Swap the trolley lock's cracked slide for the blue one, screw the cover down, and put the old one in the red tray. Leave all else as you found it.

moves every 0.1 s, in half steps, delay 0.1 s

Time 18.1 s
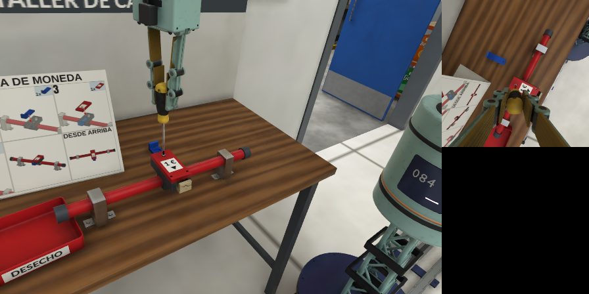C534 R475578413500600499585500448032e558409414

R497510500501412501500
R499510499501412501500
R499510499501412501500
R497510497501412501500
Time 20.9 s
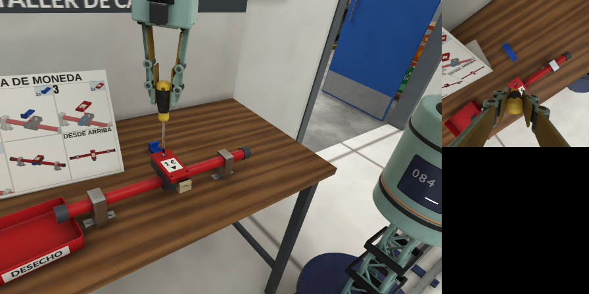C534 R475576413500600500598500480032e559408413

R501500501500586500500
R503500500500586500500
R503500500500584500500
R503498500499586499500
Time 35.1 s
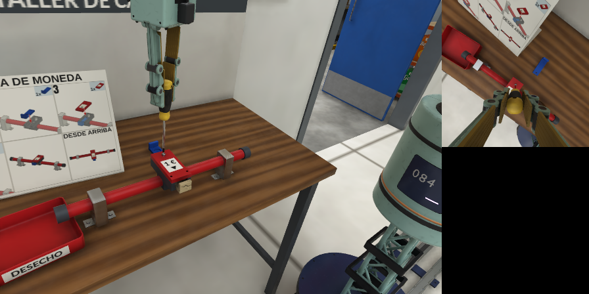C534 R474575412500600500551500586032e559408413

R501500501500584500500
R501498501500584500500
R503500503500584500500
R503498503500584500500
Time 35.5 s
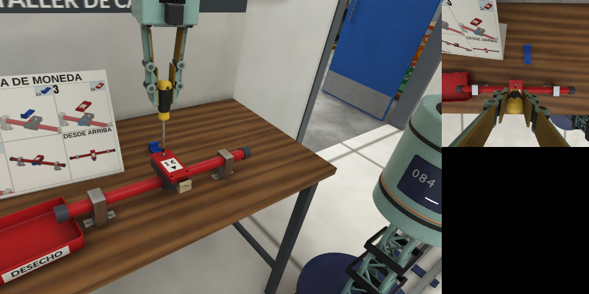C534 R474576413500600500591500541032e559408413

R503500503499586499500
R503500500499586499500
R503500500500586500500
R503500500501586499500
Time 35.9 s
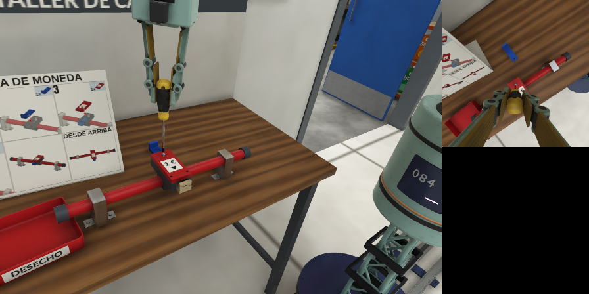C534 R475575413500600499598500480032e559408414

R504498499500586500500
R501500499500586500500
R503500497500586500500
R504500499499584499500
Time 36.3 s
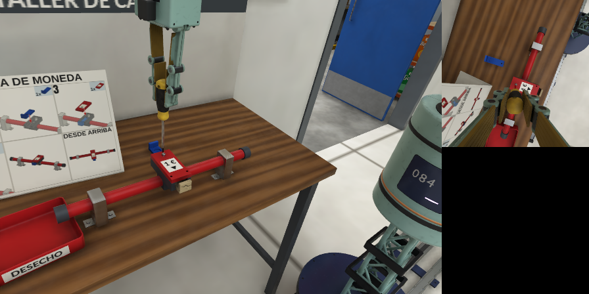C534 R475575413500600500568500427032e559407413

R503500497499584499500
R501498499500586500500
R500500497500586500500
R502500496500586500500
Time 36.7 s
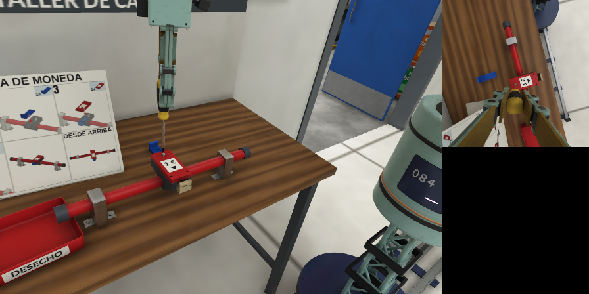C534 R476575413500600500513500401032e559407413

R500500497500586500500
R500498497500586500500
R500498497500586500500
R500500497499584499500
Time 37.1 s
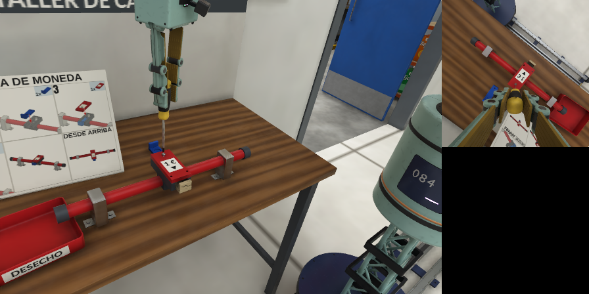C534 R476575412500600500452500412032e559407413

R500500497499584499500
R499500499500586500500
R497500497500586500500
R497500497500584500500
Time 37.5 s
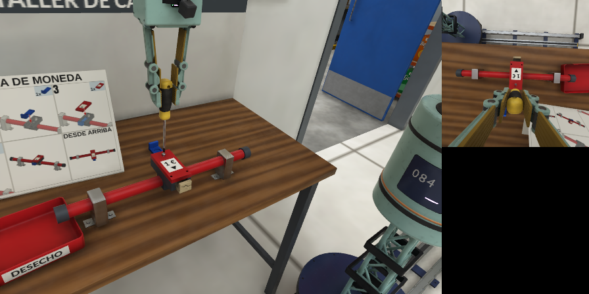C534 R476575412500600500410500456032e559407413

R497500500500584500500
R497498500500586500500
R497498500500582500500
R497500500500552500500
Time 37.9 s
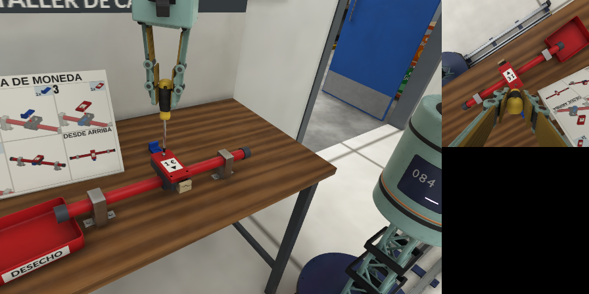C534 R475575411500600500401500516032e559408412

hold
hold
R500500500500500500500
hold
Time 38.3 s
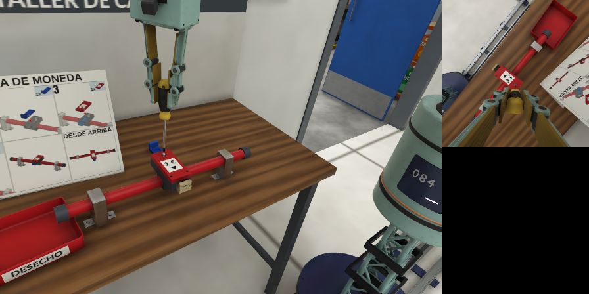C534 R475575411500600500408500539032e559408412

hold
R499500499
R499504499
R500510500500502500500
R500514500501496501500
R501510501501466501500
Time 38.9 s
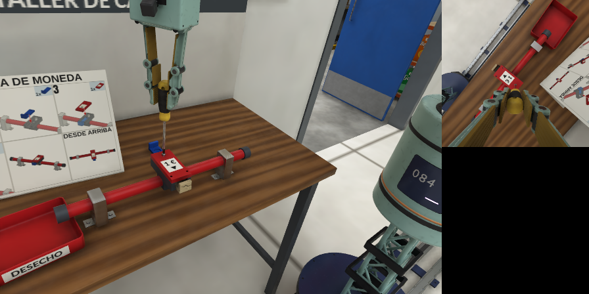C534 R475576411500600500408500539032e558408412

R503506500500434500500
R504506502500416500500
R504506502500414500500
R504506502500414500500
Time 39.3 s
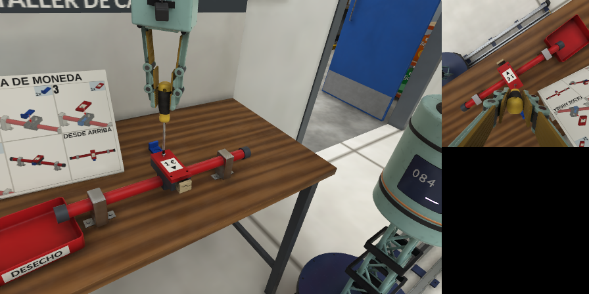C534 R475577411500600500400500501032e558409412

R503506503500412500500
R503506503500412500500
R503506503501412501500
R501506501501412501500
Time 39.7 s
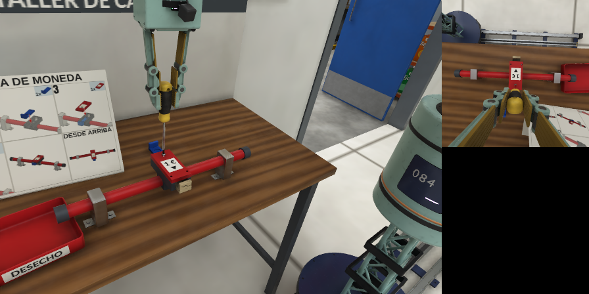C534 R476577412500600499418499443032e558408413

R500506503503412500500
R500506503501414499500
R501506504500414500500
R501506504500412500500
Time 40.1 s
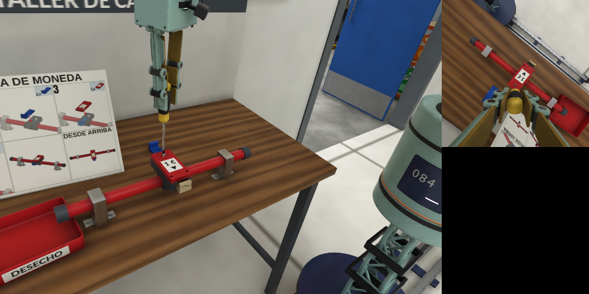C534 R476577412500600500466500406032e558408413

R501506504501412501500
R500506503501414501500
R500506503501414501500
R497506503503412500500
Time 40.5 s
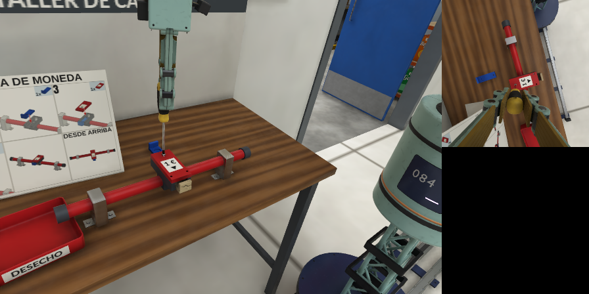C534 R476577413500600499528499404032e558408414

R497506503503412500500
R497506503501414501500
R497506503501414501500
R497506503501412501500
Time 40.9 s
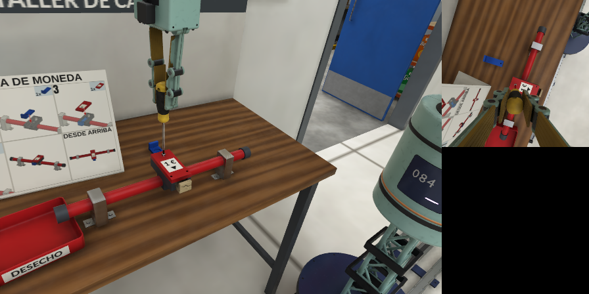C534 R475577413500600499578499438032e558409414

R497506500501412501500
R499506501501414501500
R497506500501414501500
R496506498501412501500
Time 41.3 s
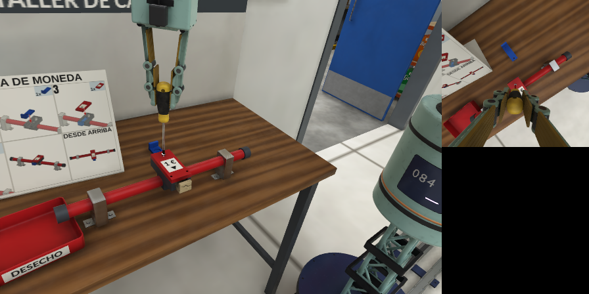C534 R475577413500600499600500495032e558409414

R496506498501412501500
R499506499500412503500
R499506499500414503500
R499506499500414503500
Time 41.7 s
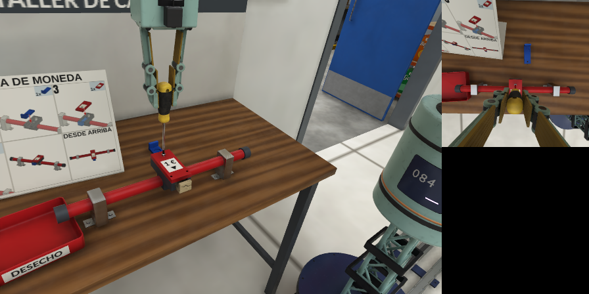C534 R474577413501600499584500555032e557409414

R497506497501414501500
R497506497501412501500
R497500497501430501500
R500492500500464503500
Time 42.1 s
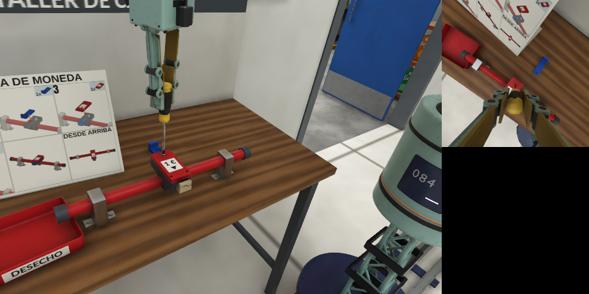C534 R474577413501600500536500593032e557410413

R500486500500508503500
R501486501499550501500
R501494501500578500500
R500502503500586497500
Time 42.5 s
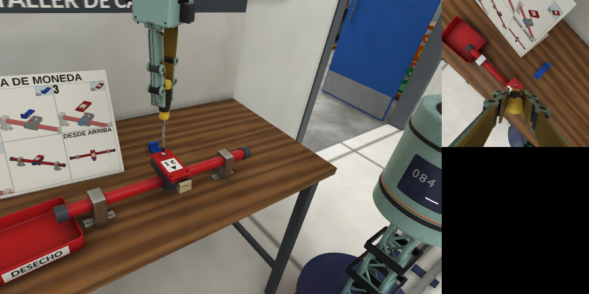C534 R474575413499600500536501593032e559408413

R501500504500584497500
R501500504500584500500
R503500503500586500500
R503498500500584500500
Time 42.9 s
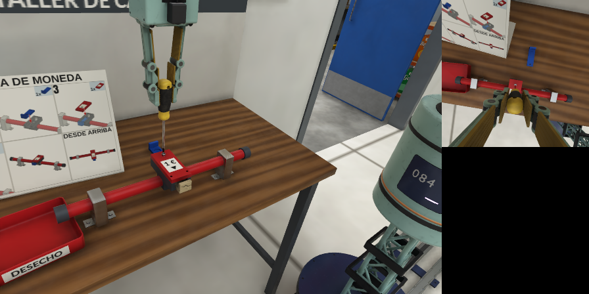C534 R474575413500600500584500555032e558408414

R501498501500584500500
R504500502500586500500
R504500502500586500500
R503500500501586499500
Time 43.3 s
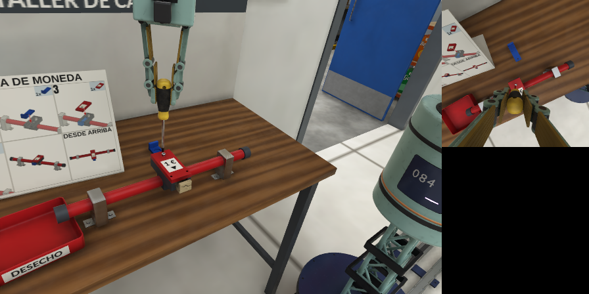C534 R475575414500600500600500496032e559408414

R503498500501584499500
R504500499500584500500
R504500499500586500500
R503500497500586500500
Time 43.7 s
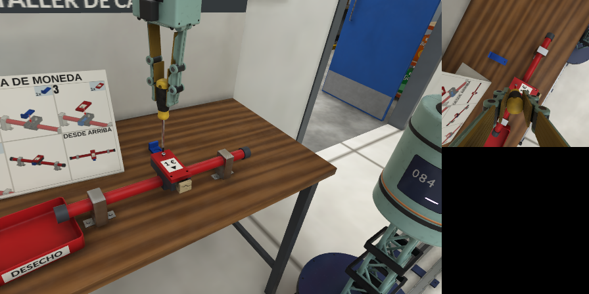C534 R475575414500600500579500439032e559407413

R503500497499586499500
R503500497499586499500
R503498497500586500500
R500498497500586500500
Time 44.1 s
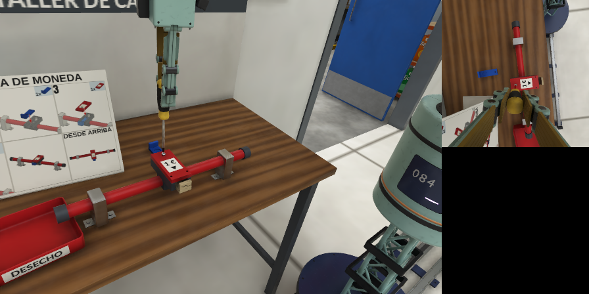C534 R476575413500600500528500404032e559407413

R502500496500586500500
R500500497500586500500
R499500496500584500500
R499498496500584500500
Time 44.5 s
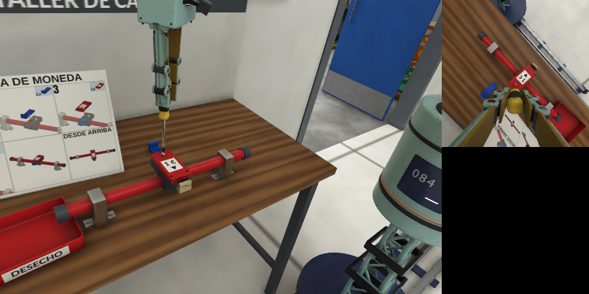C534 R476575412500600500467500406032e559407413

R500500497500586500500
R500500497500586500500
R497500497500586500500
R496500498500586500500
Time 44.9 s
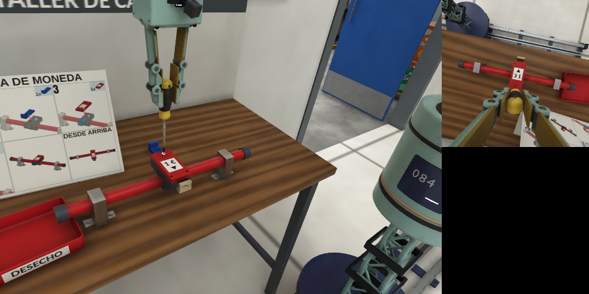C534 R476575412500600500418500442032e559407412

R496500498500586500500
R497498500499586501500
R497498500499586501500
R497500500500580500500
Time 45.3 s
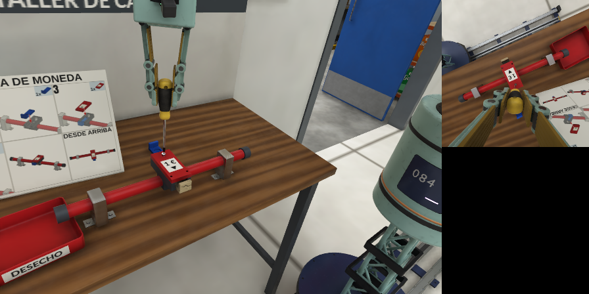C534 R475575411500600500400500501032e559408412

R499500499500552500500
R499500499
hold
R500500500500500500500
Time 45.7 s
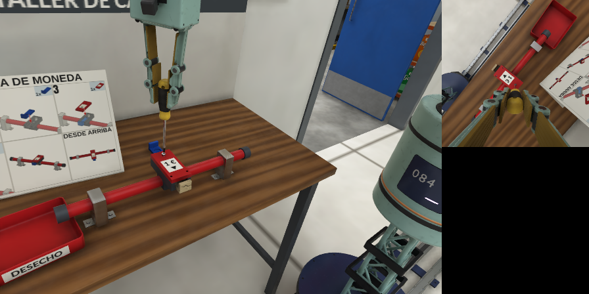C534 R475575411500600500408500539032e559408412

R500500500
hold
hold
R500502500
R500504500
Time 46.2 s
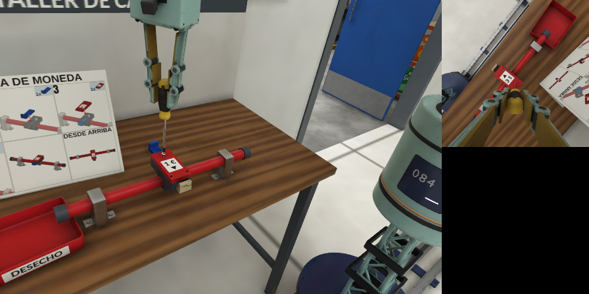C534 R475575411500600500408500539032e559408412

R500510500
R500512500500496500500
R501512499500466500500
R504506499500434500500
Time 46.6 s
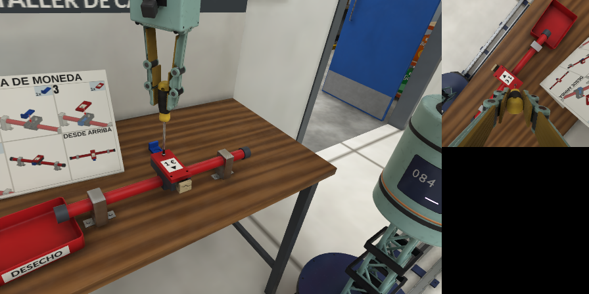C534 R475577411500600500408500538032e558408412

R506506500500416500500
R504506502500414500500
R504506502501414499500
R504506502501414499500
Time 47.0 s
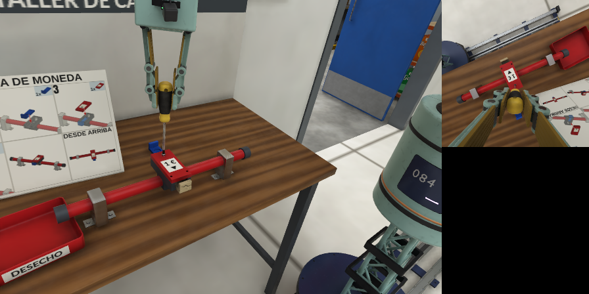C534 R476577411499600500401499486032e559408412

R504506502501412499500
R504506504501414499500
R501506504501414499500
R501506504501412499500
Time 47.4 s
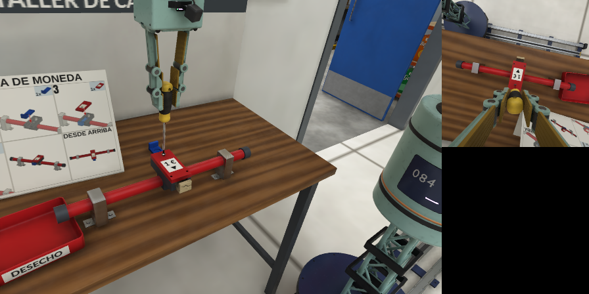C534 R476577412499600499428499431032e559408413

R501506504501412499500
R501506504501414499500
R501506504503414500500
R501506504503412500500
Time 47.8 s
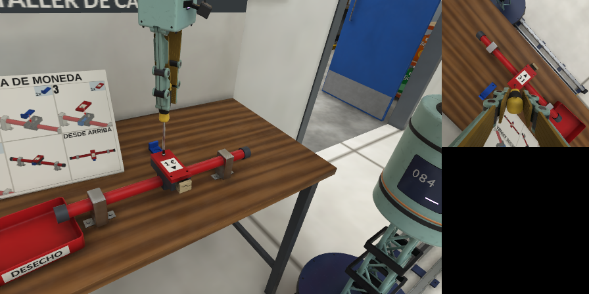C534 R476577412500600499481499402032e559408413

R500506506501412499500
R497506506501414499500
R497506506501414499500
R497506503503414500500
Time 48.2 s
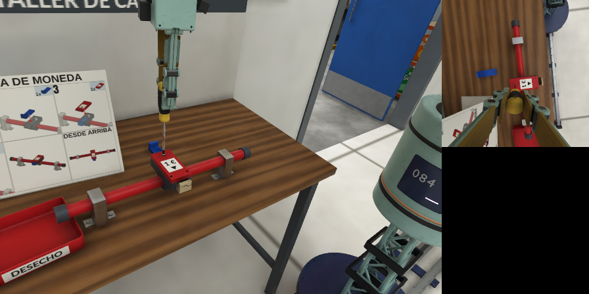C534 R476577413500600499543499410032e559408414

R500506503501414501500
R497506503501412501500
R497506503501414501500
R496506501501414501500
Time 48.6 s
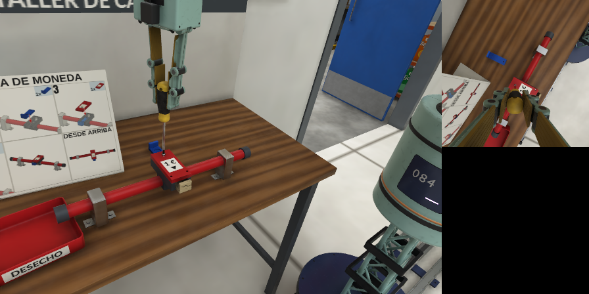C534 R476577414500600499587499451032e558408414

R496506501501412501500
R497506500501412501500
R497506500501414501500
R496506498501414501500
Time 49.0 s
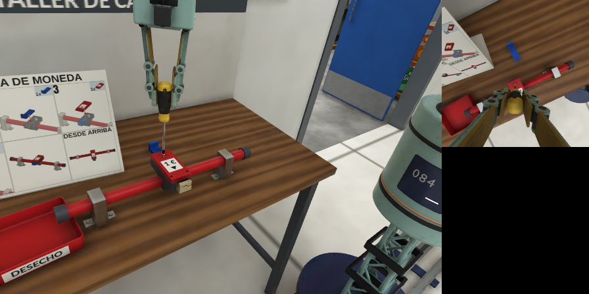C534 R475577414500600499599500512032e558409414

R496506498500412500500
R496506498500414500500
R497506497501414501500
R499506496501414501500
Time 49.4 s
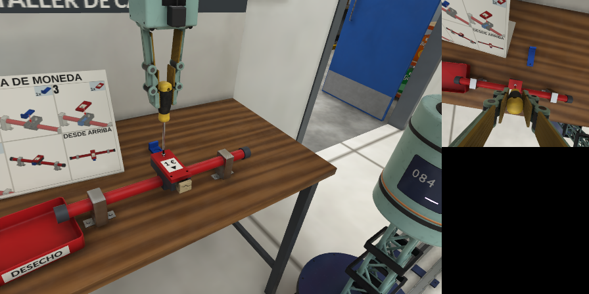C534 R474577413501600499574500567032e557409414

R499506496501412501500
R500500497500430500500
R501490499500464500500
R500486500500508500500
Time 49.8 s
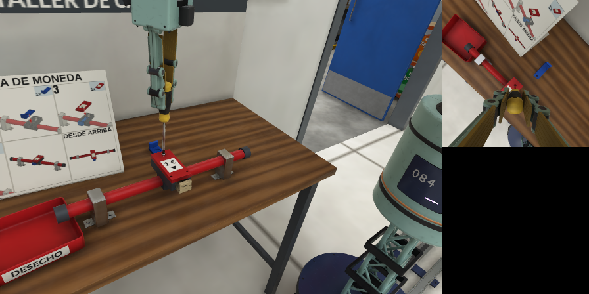C534 R474577413500600500525500597032e557409413

R500486503500550500500
R500496503500574500500
R501502504500584500500
R503500503500582500500
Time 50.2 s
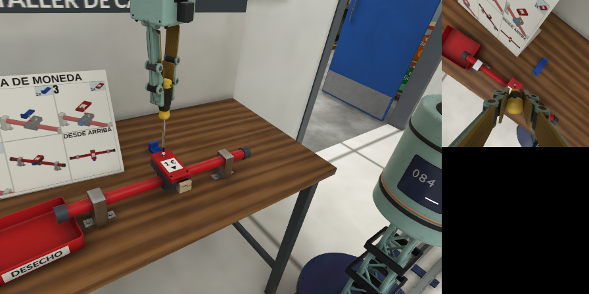C534 R474575413500600500550500587032e559408413

R503498503500582500500
R503498503500582500500
R503500503500582500500
R503500503500582500500
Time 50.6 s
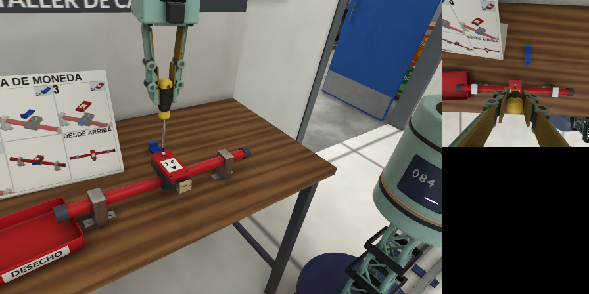C534 R474575414500600500590500543032e559408414

R504500502499582499500
R506498500500584500500
R504500499500584500500
R504500499501582499500
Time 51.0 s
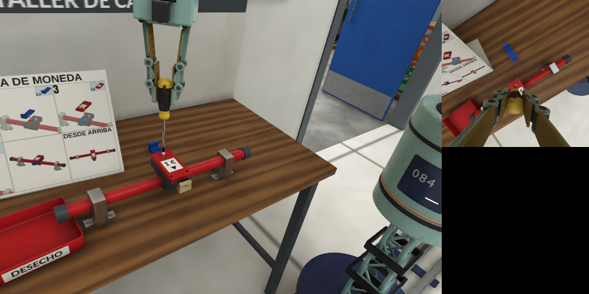C534 R475575414500600500599500484032e559407414

R504500499500582497500
R503500497499584499500
R503500497500584500500
R503500497500584500500
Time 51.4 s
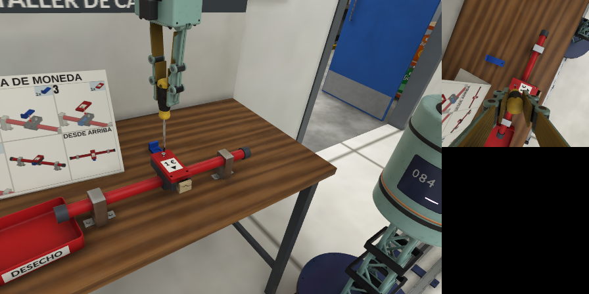C534 R476575414500600500573500431032e559407414

R503500497500584500500
R502498496500584500500
R502498496500582500500
R502500496500582500500
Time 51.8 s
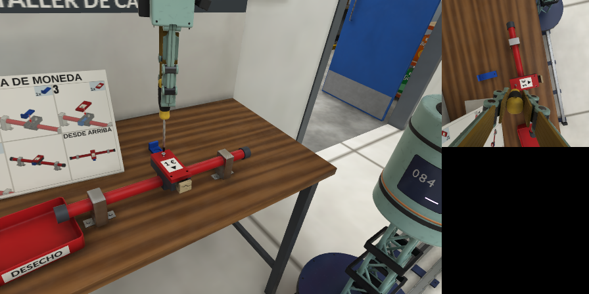C534 R476575413500600500520500402032e560407413

R502500496500584500500
R500500497500566500500
R499500499500532500500
hold
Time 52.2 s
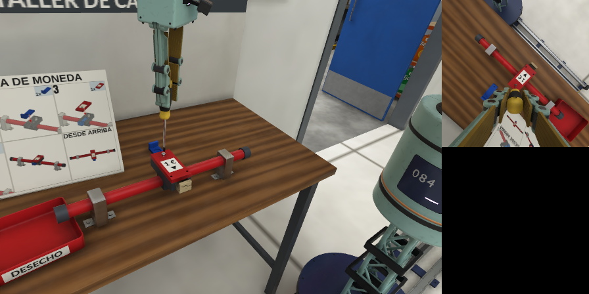C534 R477575412500600500465500407032e560407413

R500500500500500500500
hold
R500498500500502500500
hold
